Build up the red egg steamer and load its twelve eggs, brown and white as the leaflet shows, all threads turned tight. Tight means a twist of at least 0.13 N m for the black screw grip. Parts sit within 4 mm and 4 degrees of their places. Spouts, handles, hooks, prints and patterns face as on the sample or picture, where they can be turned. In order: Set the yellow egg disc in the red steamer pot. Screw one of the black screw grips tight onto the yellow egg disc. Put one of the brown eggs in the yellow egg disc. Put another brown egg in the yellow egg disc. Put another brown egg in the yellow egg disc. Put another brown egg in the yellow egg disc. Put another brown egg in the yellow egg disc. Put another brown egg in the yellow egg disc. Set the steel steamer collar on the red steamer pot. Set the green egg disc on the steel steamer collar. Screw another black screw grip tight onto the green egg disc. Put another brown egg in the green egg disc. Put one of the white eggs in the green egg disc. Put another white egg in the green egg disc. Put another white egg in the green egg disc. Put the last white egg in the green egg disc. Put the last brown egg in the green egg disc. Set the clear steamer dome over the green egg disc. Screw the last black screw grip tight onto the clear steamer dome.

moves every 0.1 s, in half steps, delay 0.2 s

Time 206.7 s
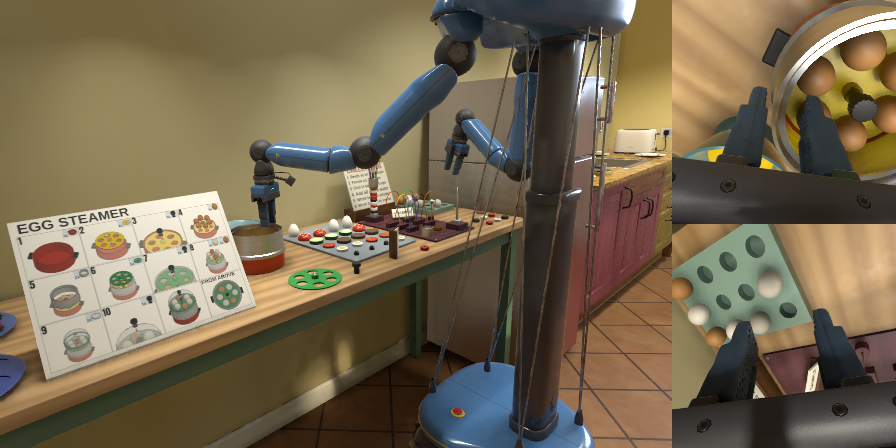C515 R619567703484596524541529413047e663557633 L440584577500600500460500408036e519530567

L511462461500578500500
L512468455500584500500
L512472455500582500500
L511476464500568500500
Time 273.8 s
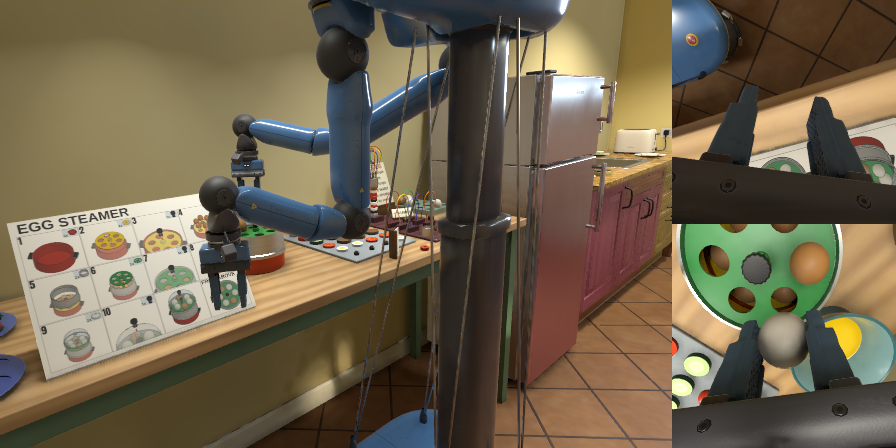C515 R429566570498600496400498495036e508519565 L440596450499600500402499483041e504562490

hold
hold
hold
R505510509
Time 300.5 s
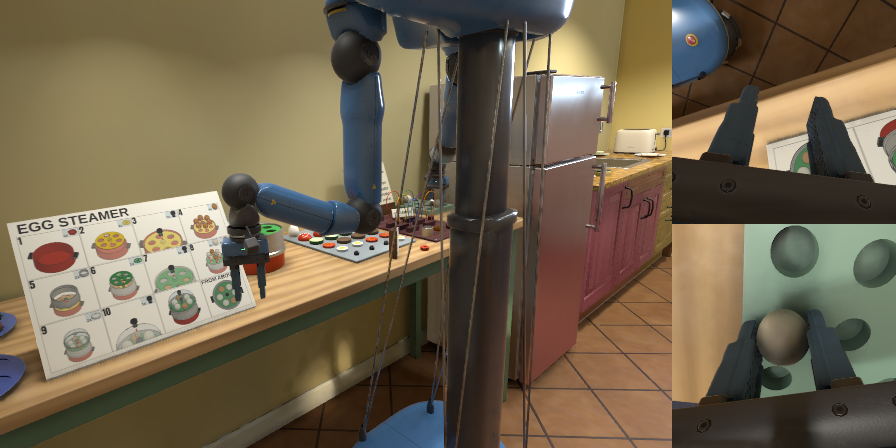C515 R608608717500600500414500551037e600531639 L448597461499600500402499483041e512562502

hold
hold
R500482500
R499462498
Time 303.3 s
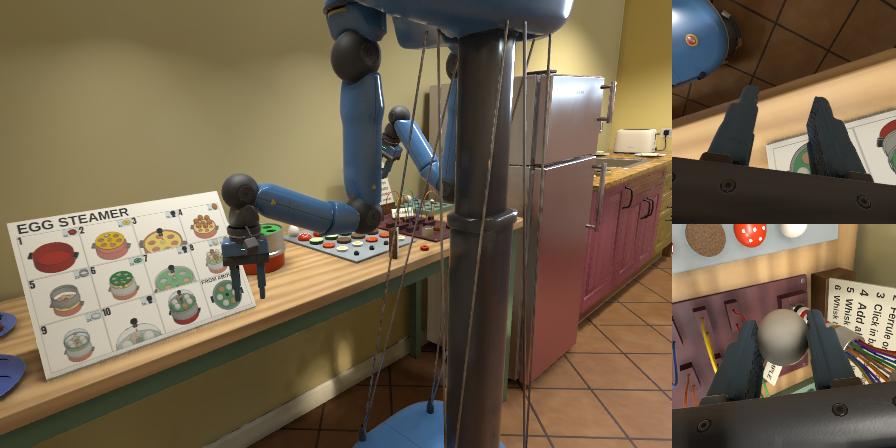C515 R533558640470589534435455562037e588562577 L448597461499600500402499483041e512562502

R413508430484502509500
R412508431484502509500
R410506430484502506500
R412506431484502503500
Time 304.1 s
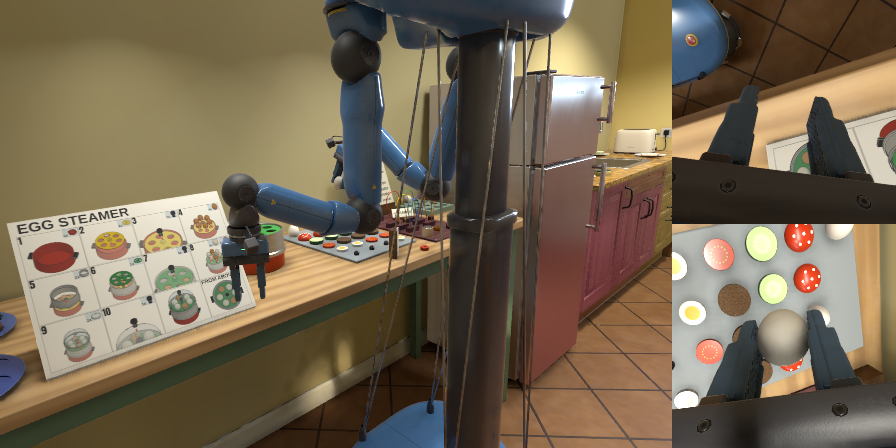C515 R496562609465592515441466573037e574560579 L448597461499600500402499483041e512562502

R410506435489504491500
R411506437490504488500
R412506438491504487500
R411506439493506482500
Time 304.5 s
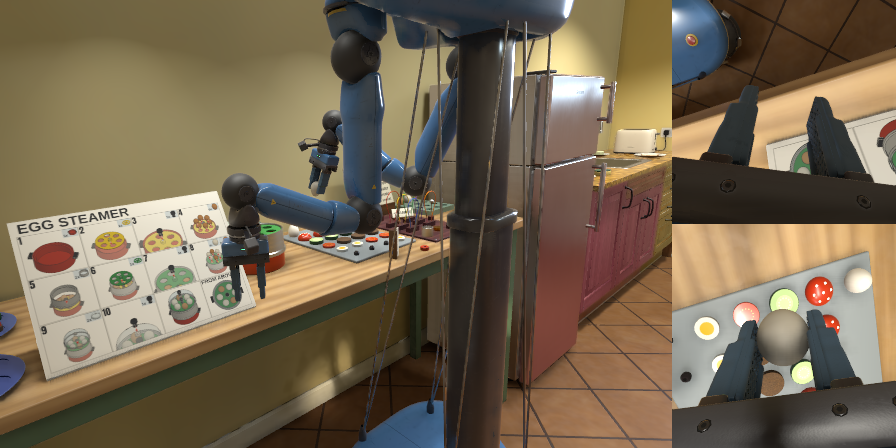C515 R476563594471595508442476578037e559555578 L448597461499600500402499483041e512562502

R412506441493506477500
R416504443493504474500
R416506443497504479500
R419508443498506486500
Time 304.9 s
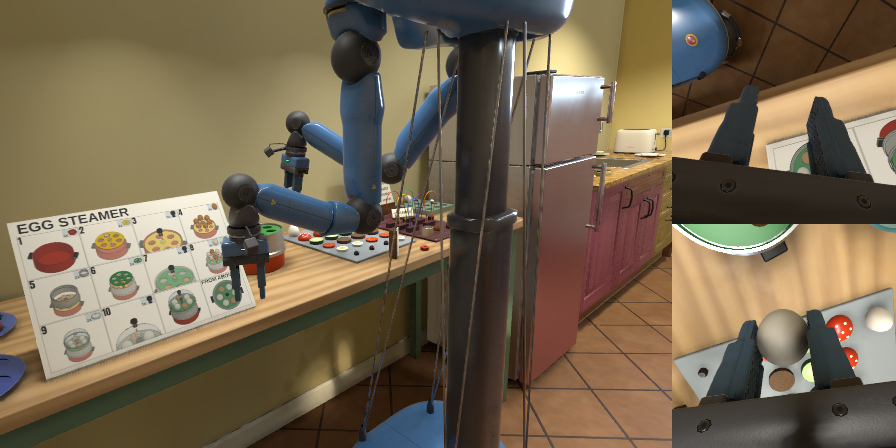C515 R458565581487599503442490581037e539544575 L448597461499600500402499483041e512562502

R438510456499504493500
R460512471500502500500
R480508486
R493502495
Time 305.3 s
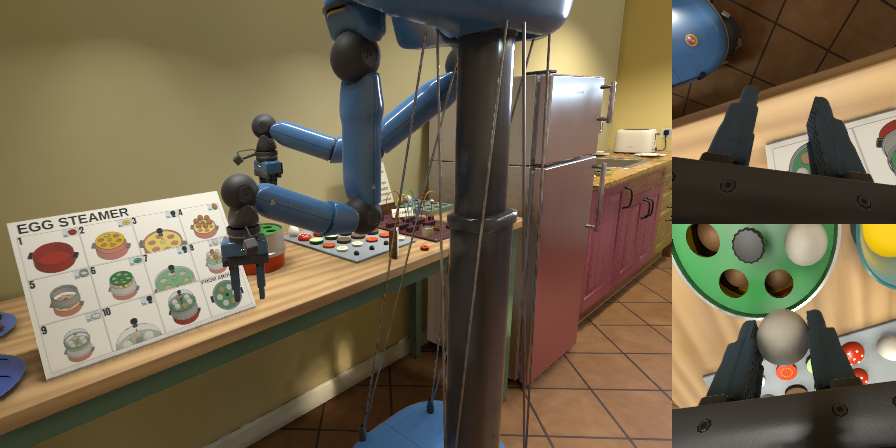C515 R442567571498600503444496583037e522528570 L448597461499600500402499483041e512562502

hold
hold
R498514501
R497532500
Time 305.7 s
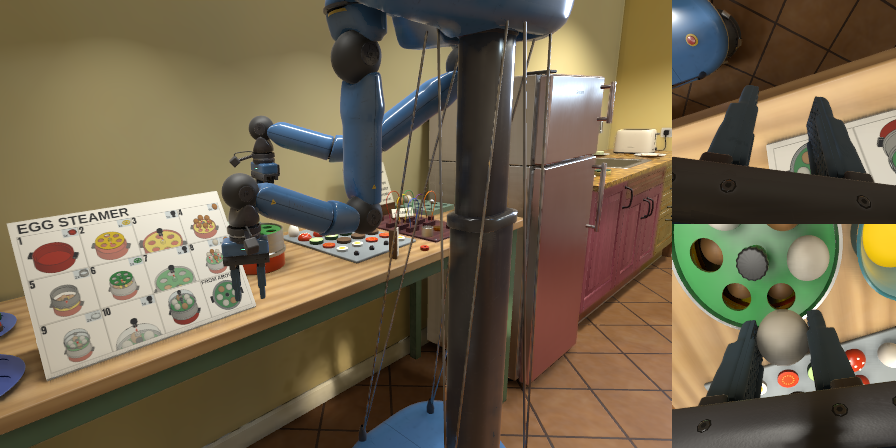C515 R441568570497600503444496583037e521526569 L448597461499600500402499483041e512562502

R500548500500502500500
R500556500
R501552502
R500540500
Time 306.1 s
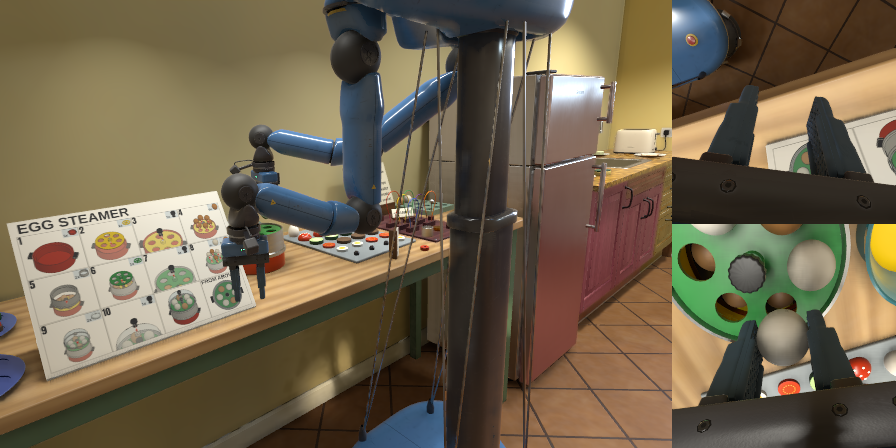C515 R440576570497600503445496583037e521527570 L448597461499600500402499483041e512562502

R500528500
R502518499500500500510
R502508499500500500505
R500502500
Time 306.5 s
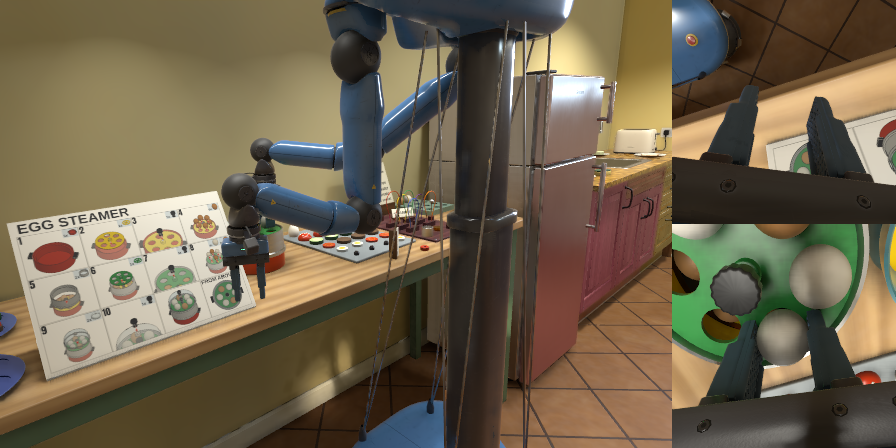C515 R440585570497600503445496584037e522528570 L448597461499600500402499483041e512562502

hold
hold
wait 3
R500490500
R500478500499500498500
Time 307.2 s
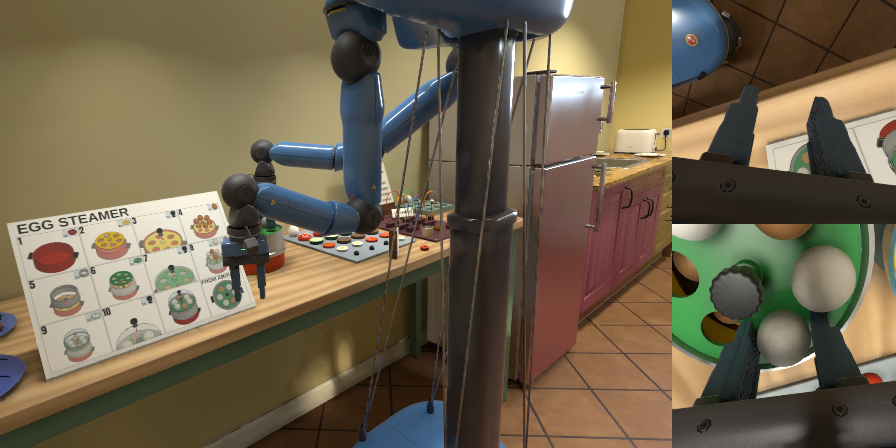C515 R440585570497600502445496584043e522528570 L448597461499600500402499483041e512562502

R502460499497500497500
R502448499496500495500
R502458499
R500472500499500498504
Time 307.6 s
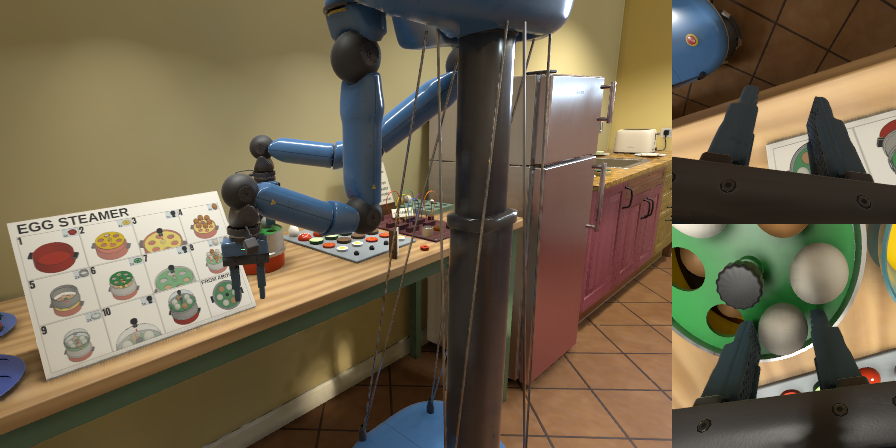C515 R440580570498600501445498584042e522527570 L448597461499600500402499483041e512562502

R500486500
hold
hold
hold
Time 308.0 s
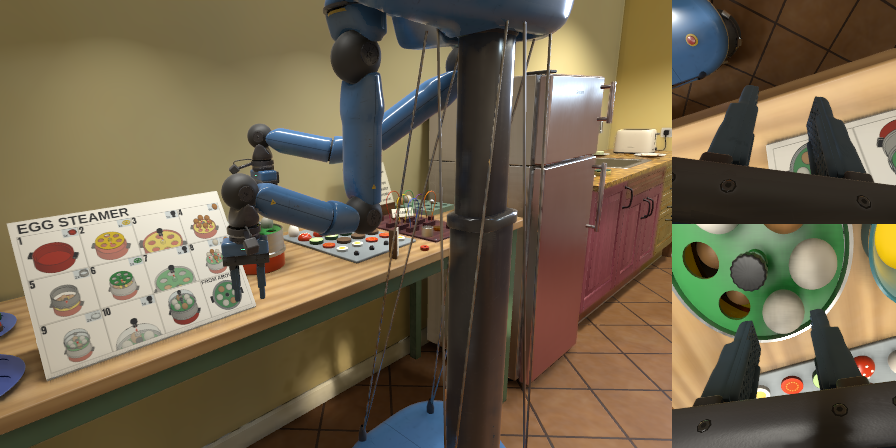C515 R441574570499600500445500584042e520525570 L448597461499600500402499483041e512562502

hold
B500498500
B500490500
B500479500
B500468501
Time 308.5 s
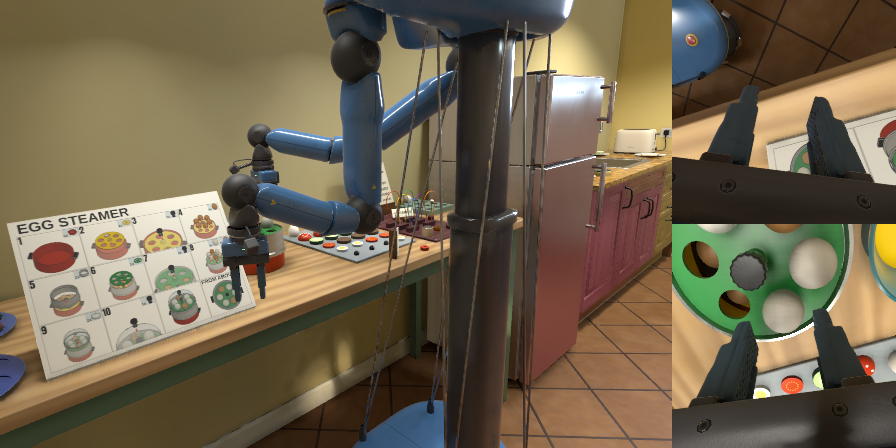C515 R441574570500600500445500584046e520525570 L448597461499600500402499483041e513562502

B499459501
B499450501
R508496503500500500500 B499445501
R504498502 B500442501
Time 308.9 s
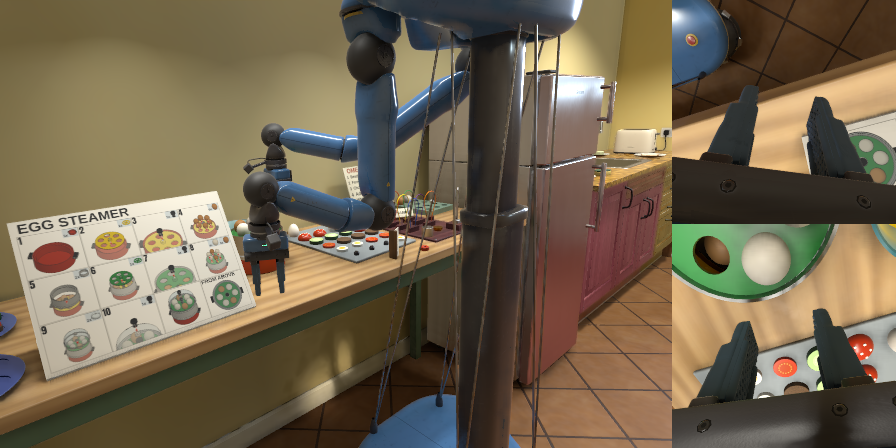C515 R452574579500600500445500583046e530525578 L460597470500600500402500482041e523562510

B500440501
B499440501
B499441501
B500445501
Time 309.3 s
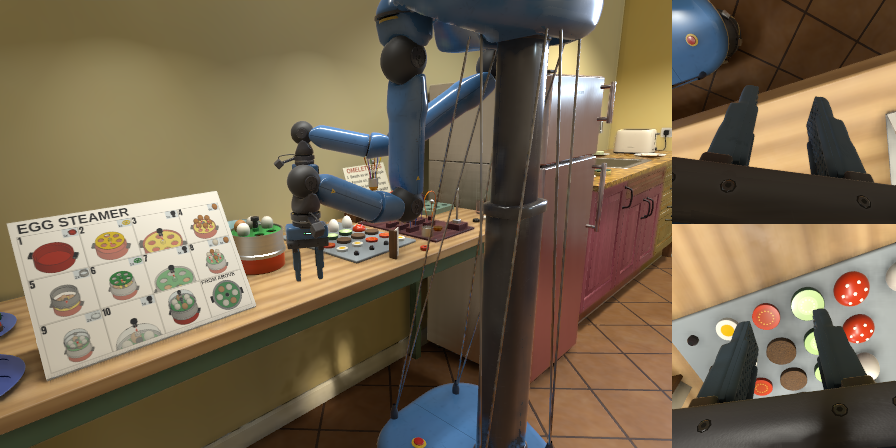C515 R473574596500600500445500583046e550525595 L481597487499600500402499482041e543562527

B500451501
B499458500
B499467500
B500477501
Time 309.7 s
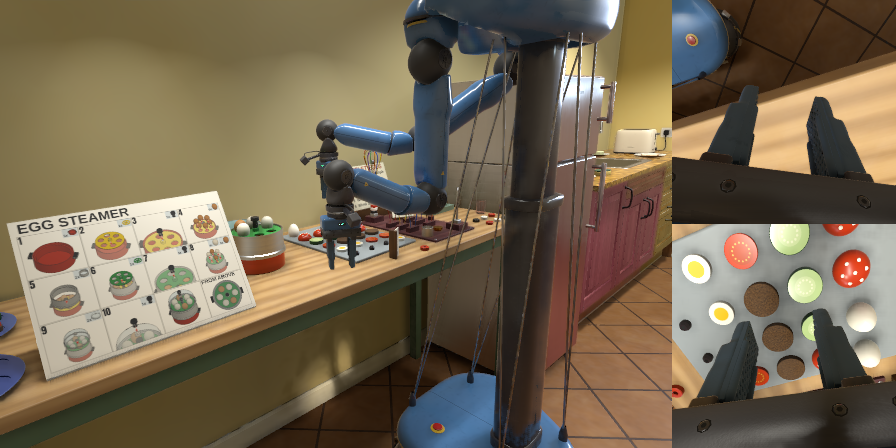C515 R490573610500600500444500583046e569525611 L498596501499600500402499482041e562562542

B500488501
hold
hold
hold
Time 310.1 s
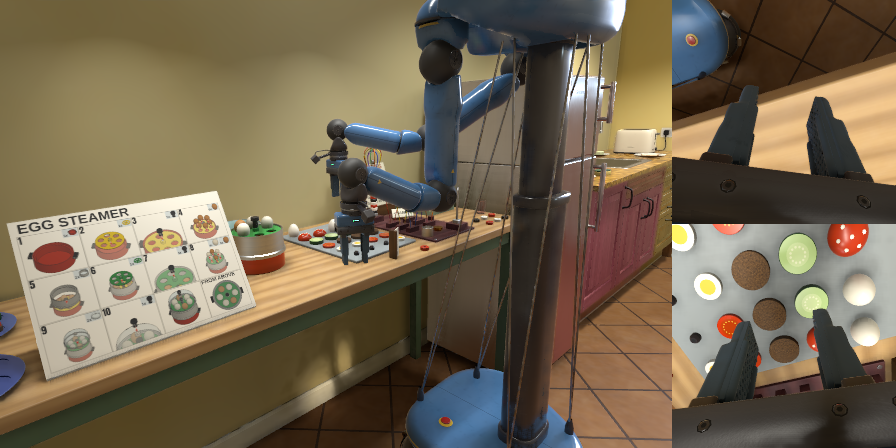C515 R499573617500600500444500583046e577525618 L507596508499600500402499482041e571562549

hold
hold
hold
hold
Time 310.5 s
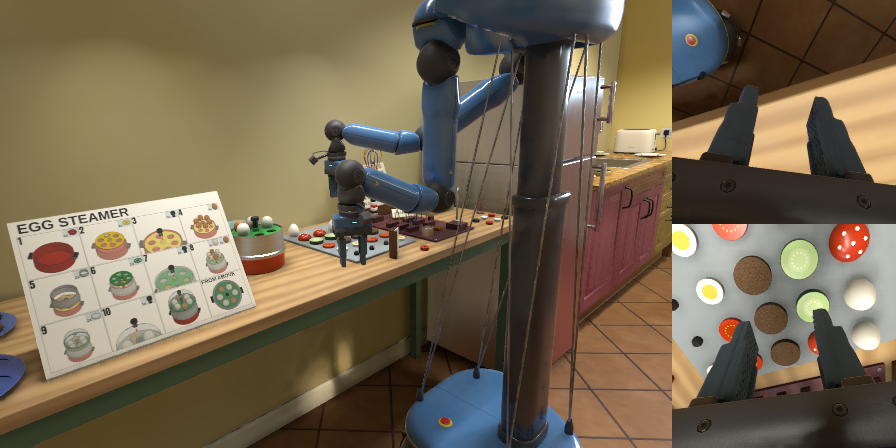C515 R497574616500600500444500583046e577525618 L506597507499600500402499482041e570562549

hold
hold
R515498506
R537496516
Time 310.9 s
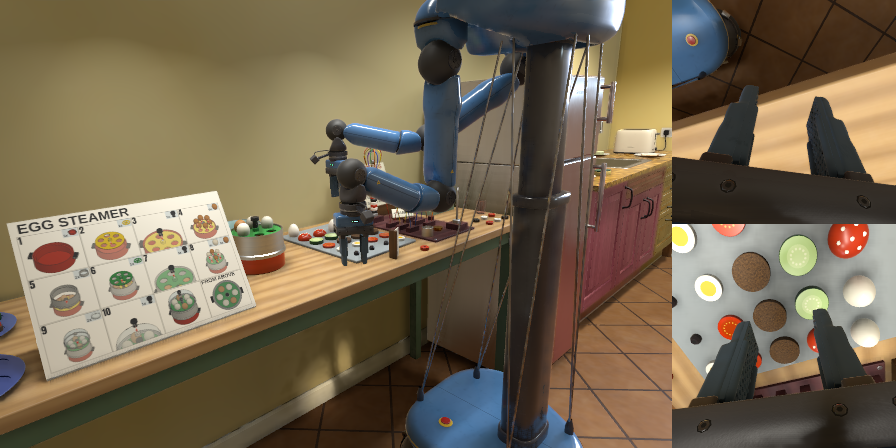C515 R498574617500600500444500583046e577525618 L506597508499600500402499482041e570562549

R564494530500498500500
R585494538500498503500
R589494540500498513500
R585494536501498523500
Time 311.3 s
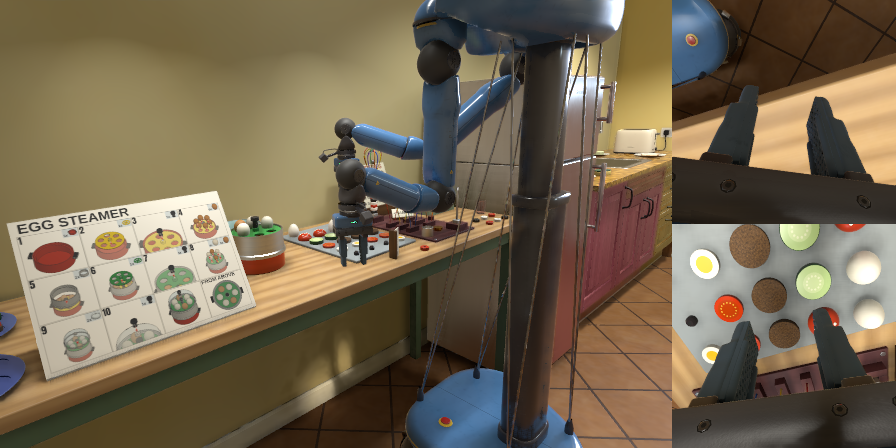C515 R508573621499600500444499583046e584533619 L506597508499600500402499482041e570562549

R586494537504500526500
R592492540505498525500
R594492549506498519500
R592492556506498513500
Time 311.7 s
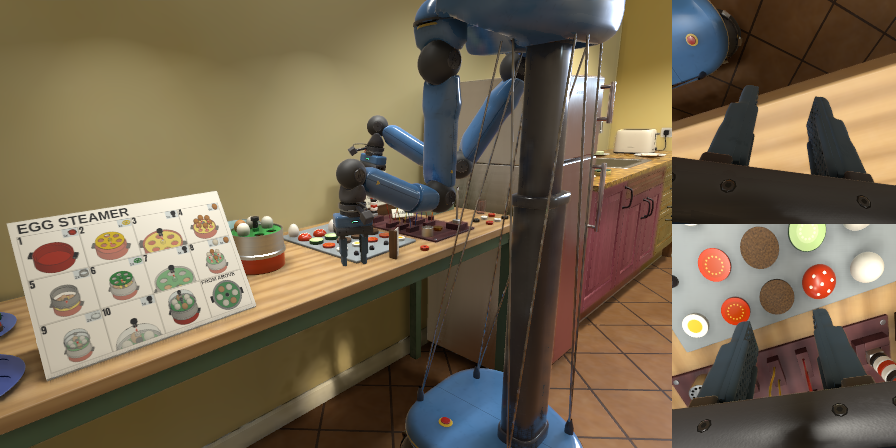C515 R525571629484599501444490582046e605550622 L506597508499600500402499482041e570562549

R587492563509500511500
R582492569509500508500
R579492575511500504500
R579494578513500502500
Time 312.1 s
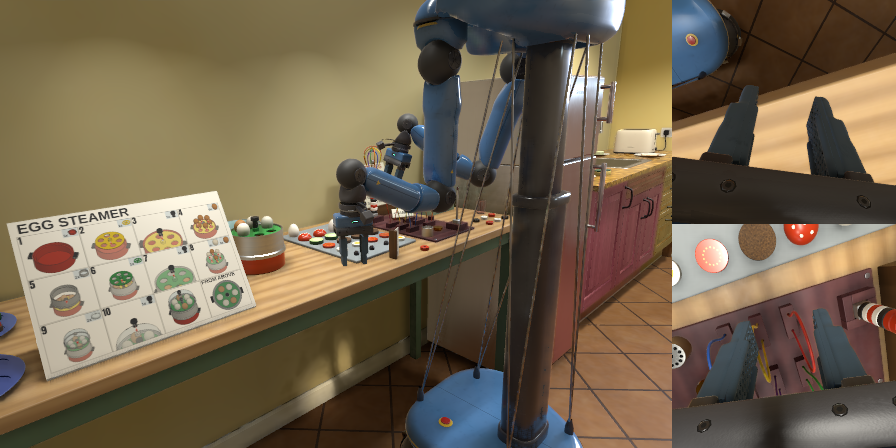C515 R548569642471595507445477580046e626559624 L506597508499600500402499482041e570562549

R574498584512500498500
R568506589510500494500
R557516596508500491500
R547524599504500486500
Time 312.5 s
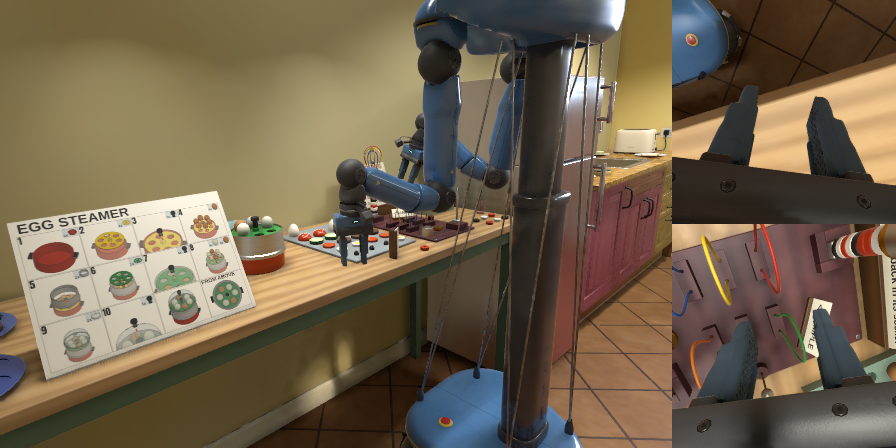C515 R565568660470594514445471578046e639561625 L506597508499600500402499482041e570562549

R540530603501500483500
R537534602500500482500
R534536602496498483500
R530534603494498484500
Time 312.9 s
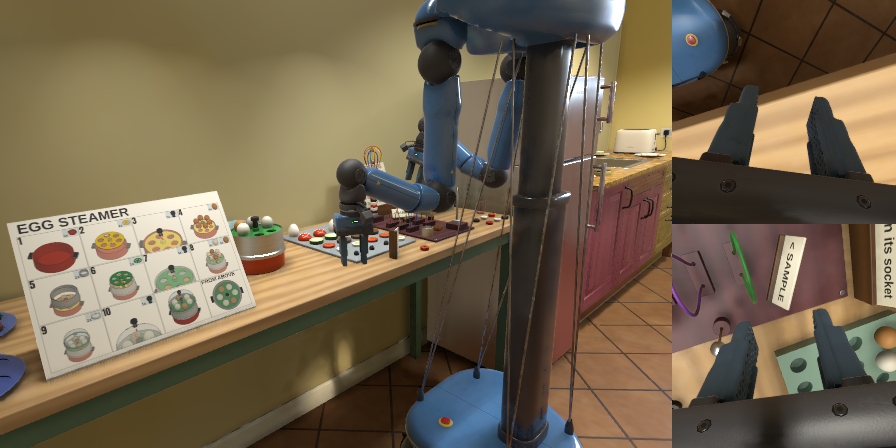C515 R574573679478596516442474577046e639561629 L506597508499600500402499482041e570562549

R522532604491500484500
R514532603487500482500
R507530604484498484500
R500528605487498488500
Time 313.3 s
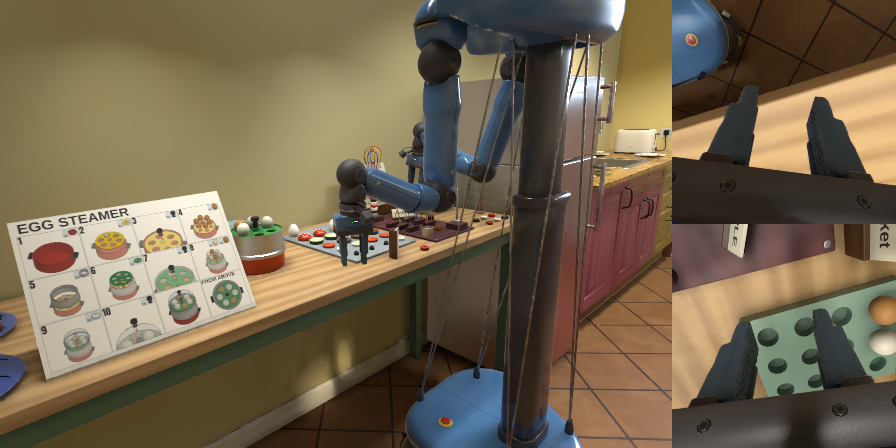C515 R581580701490599510439486578046e633558641 L506597508499600500402499482041e570562549

R497528608492498494500
R497528608497498497500
R497528605502498499500
R497530602
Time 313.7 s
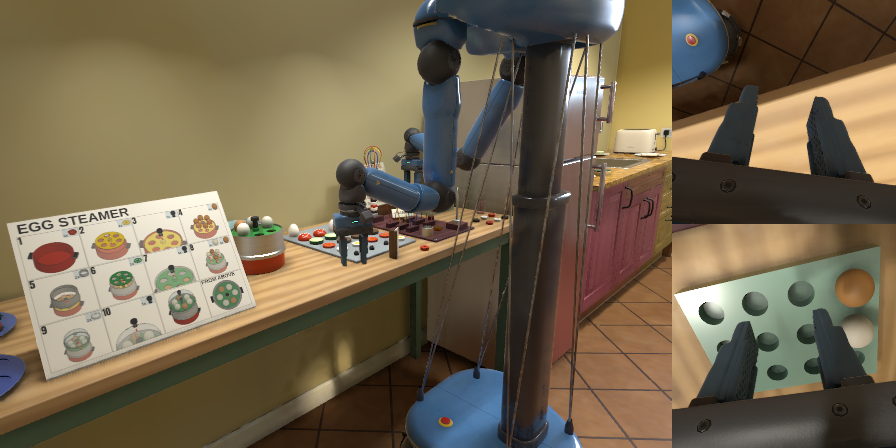C515 R581588727500600499437500578046e624549659 L506597508499600500402499482041e570562549

R496530579
R497528549501498502500
R499518524
R499506508
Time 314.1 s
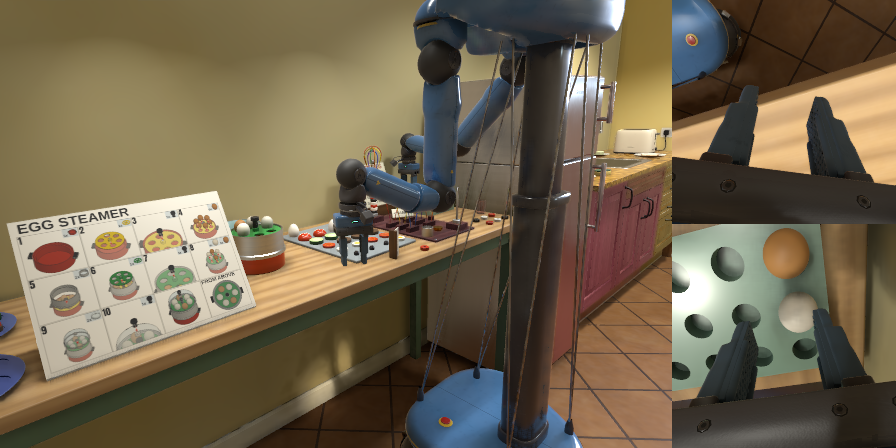C515 R581595746500600500436501577046e620536675 L506597508499600500402499482041e570562549

hold
hold
hold
hold
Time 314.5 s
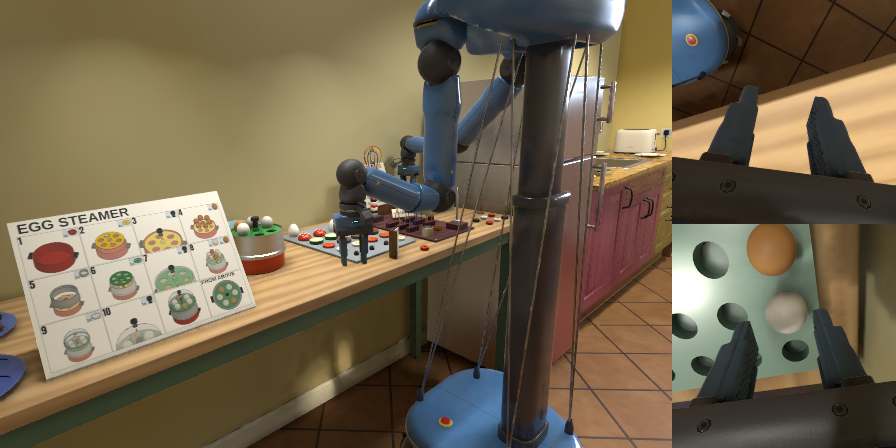C515 R580597748500600500436500577046e619533678 L506597508499600500402499482041e570562549

R501500502
R503500503
hold
hold
R497510500
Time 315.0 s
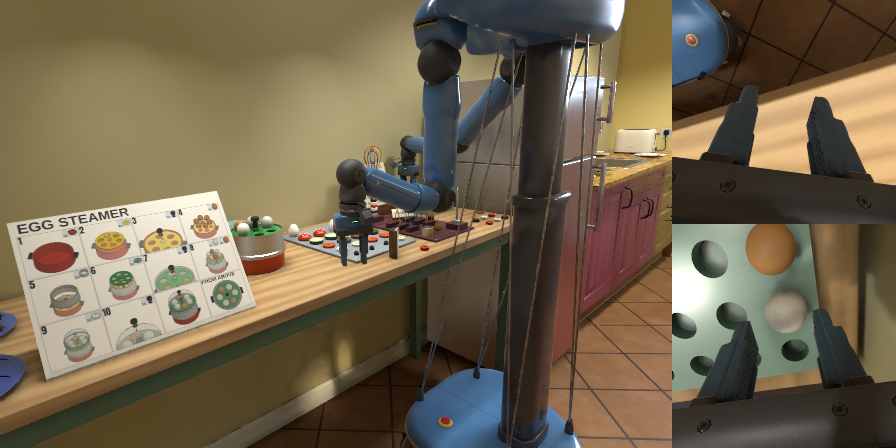C515 R581597748500600500436500577046e619533678 L506597508499600500402499482041e570562549

R496524498
R497536500
R498542501500500500495
R500534500
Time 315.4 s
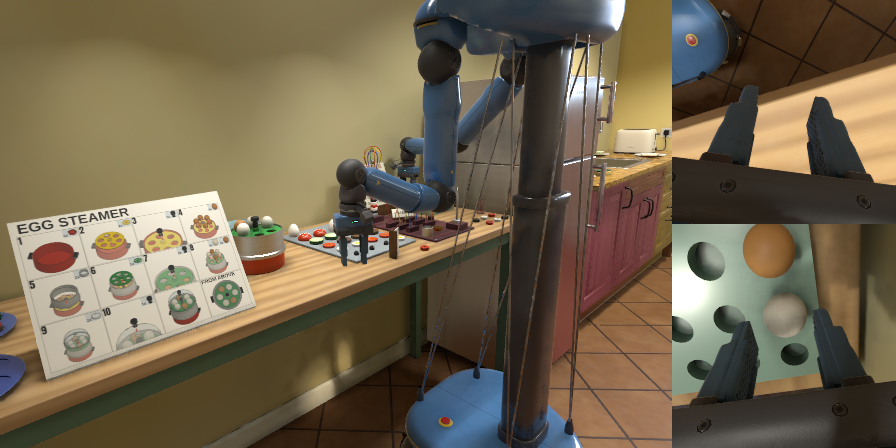C515 R580599748500600500436500577046e619533678 L506597508499600500402499482041e570562549

R500522500
R502510499
hold
hold
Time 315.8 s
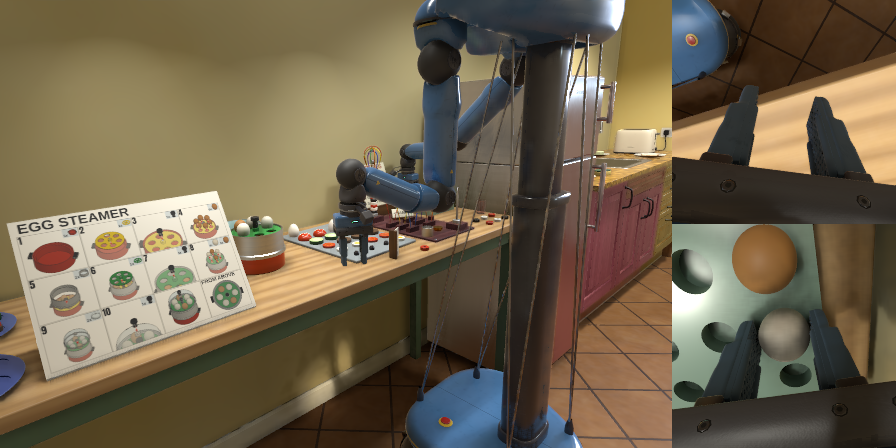C515 R580607748500600500436500577041e618531680 L506597508499600500402499482041e570562549

R500500500500500500492
hold
hold
hold
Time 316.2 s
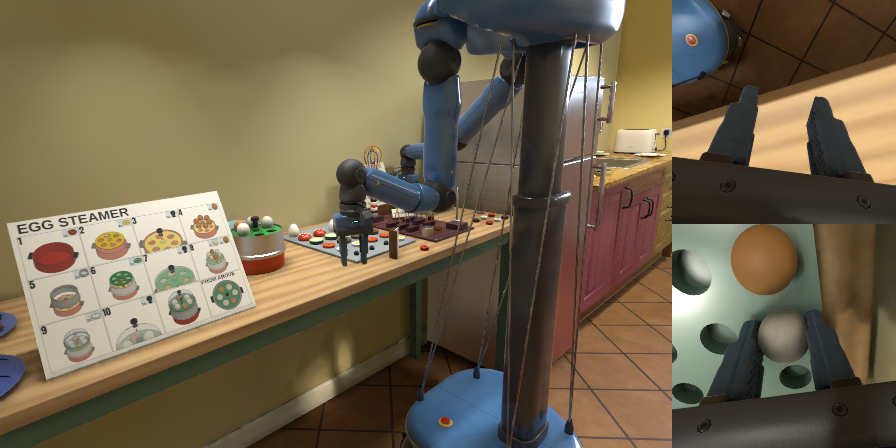C515 R580607748500600500436500577037e618531680 L506597508499600500402499482041e570562549

R500482500
R499460498500498500500
R498432488500488500500
R496410474500478500500
R494412450498472501500
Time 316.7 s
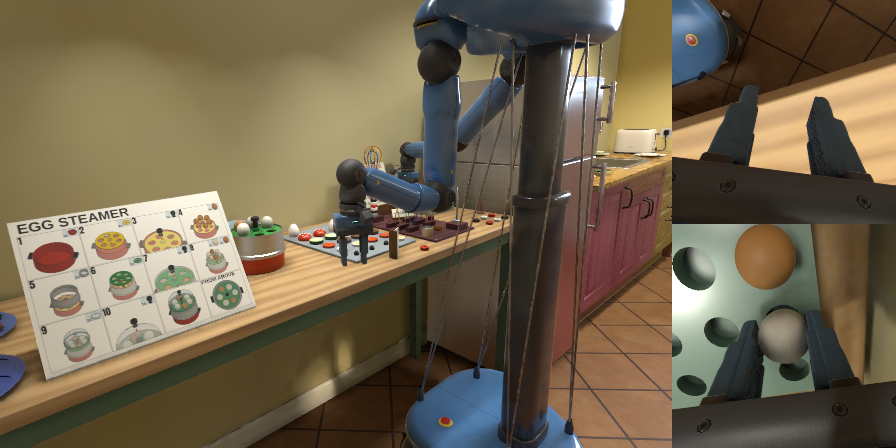C515 R580603748500600500435500576036e618532678 L506597508499600500402499482041e570562549

R492422426498470501500
R489436410501470502500
R488446405504472505500
R487452404515472511500
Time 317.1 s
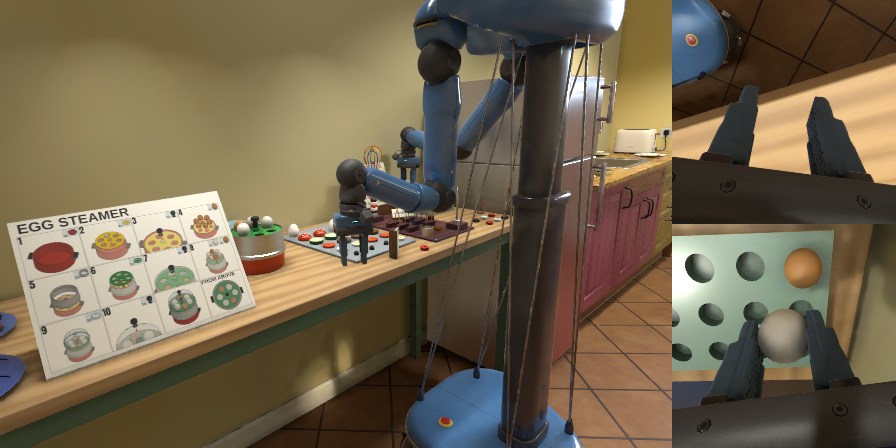C515 R579584737499600501422498562036e620540670 L506597508499600500402499482041e570562549

R485452405527472519500
R484450406527472522500
R480448405522472520500
R471446407520472517500
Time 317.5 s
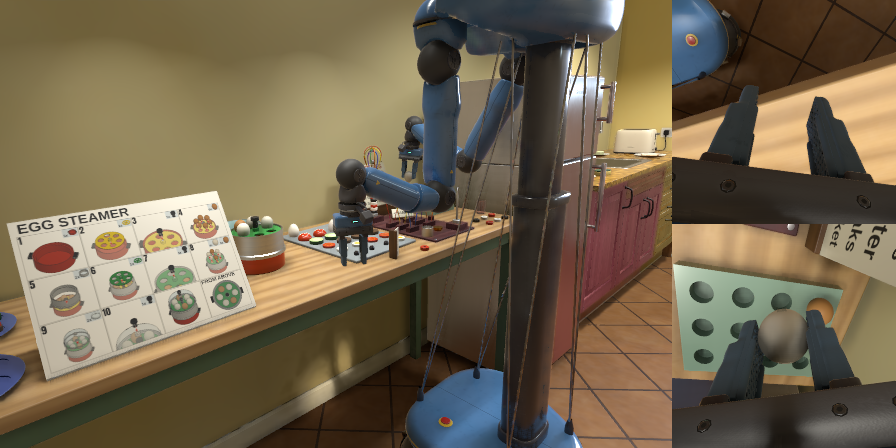C515 R576574719491599509412488546036e625552653 L506597508499600500402499482041e570562549

R464446410517472517500
R458446410515472518500
R456444411514470517500
R455442412513470518500
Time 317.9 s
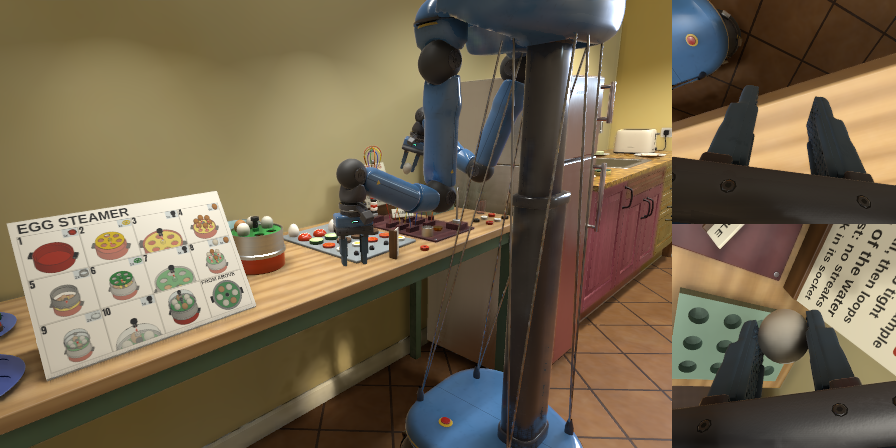C515 R570561696471593524408466520036e630558639 L506597508499600500402499482041e570562549

R454444411510470518500
R448452408507468515500
R441466406503468510500
R432488411500468503500
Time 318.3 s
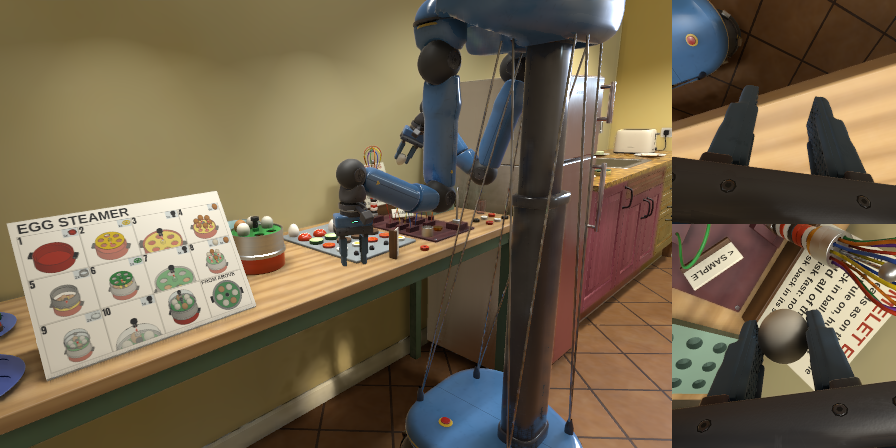C515 R560548676454585524412454495036e630559633 L506597508499600500402499482041e570562549

R426510416498468494500
R421526422495470488500
R420536427496472483500
R419538432496472480500
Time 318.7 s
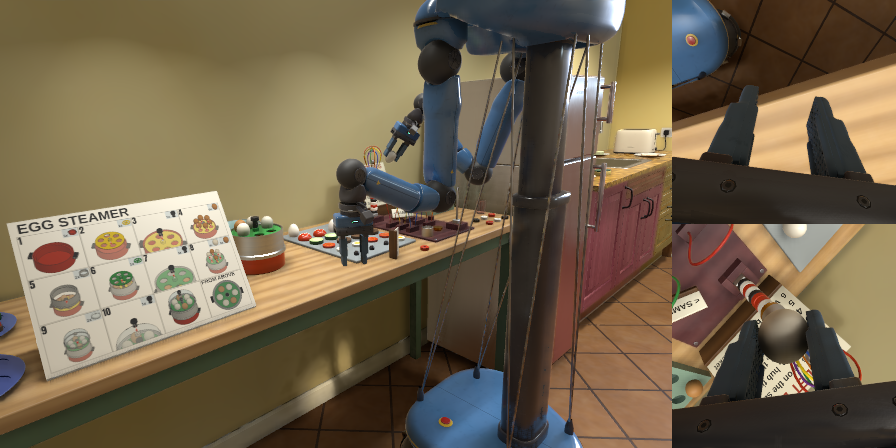C515 R546545656448584513416452474036e624558630 L506597508499600500402499482041e570562549

R417536436496472477500
R413534443496472474500
R412532449498474473500
R419530456498476470500
